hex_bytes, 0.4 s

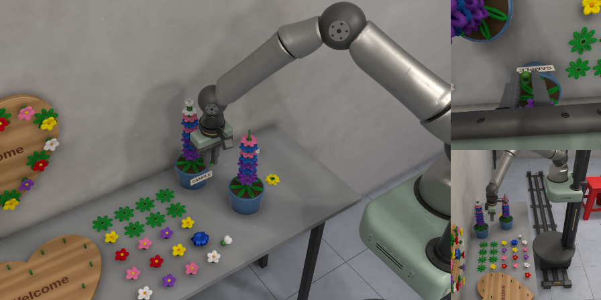R -33 921 994, -4 100 6, -83 0 -55, 15. Camera 1050, 1 66 75, 100 -1 0

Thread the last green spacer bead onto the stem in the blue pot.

7BD7F13E9800800800E8D
